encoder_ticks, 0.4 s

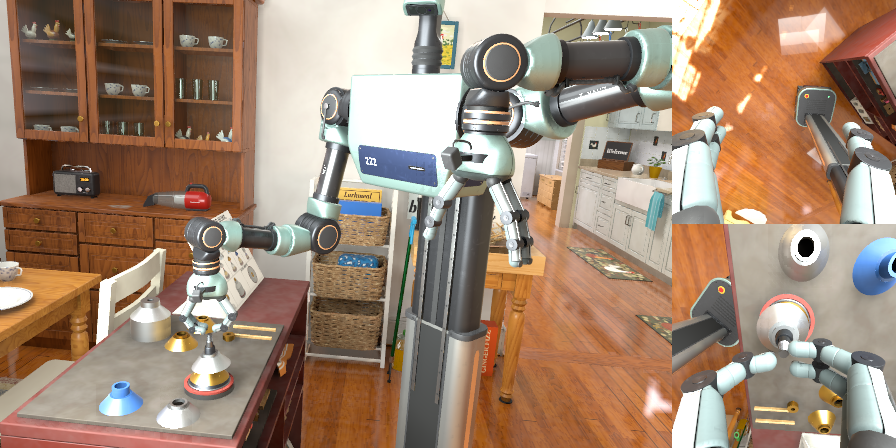R joints 5 3 96 4 -103 41, 438 -246 149, -4 2 -100, 76 -65 -4, 11, tips 0 -16 127, 12 12 129, -12 13 129. L joints 6 106 130 -74 84 -52, 358 375 500, 0 0 -100, 0 -100 0, 126, tips 0 75 145, 12 -74 147, -12 -74 147. Torso joints 938. Base. Camera 962 785 667, -64 -74 -21, -76 64 5
2107,2077,3142,2093,873,2516,11,0,-16,127,12,12,129,-12,13,129,2113,3251,3525,1205,3009,1459,126,0,75,145,12,-74,147,-12,-74,147,938,0,0,2048

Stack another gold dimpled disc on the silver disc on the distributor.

2105,2077,3131,2092,888,2515,1,0,-11,129,12,6,131,-12,6,130,2113,3252,3525,1205,3008,1459,126,0,75,145,12,-74,147,-12,-74,147,938,0,0,2048
